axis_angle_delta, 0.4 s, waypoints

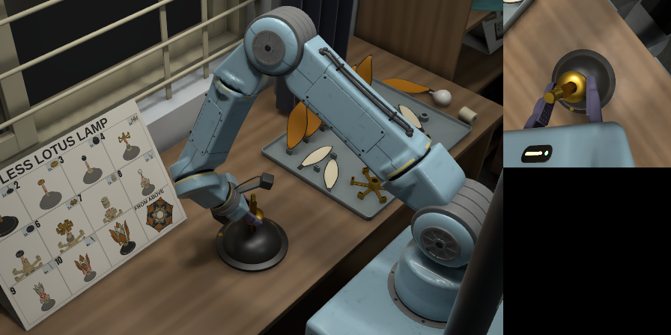R 443 58 105, -33 -54 -78, -87 49 3, 45. Base. Camera -205 781 1139, 50 -54 -67, -73 -69 2

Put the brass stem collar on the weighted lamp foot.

position: 0.0 0.0 -3.5; rotation: 0.06 -1.00 -0.05 0.4; gripper: 3.5
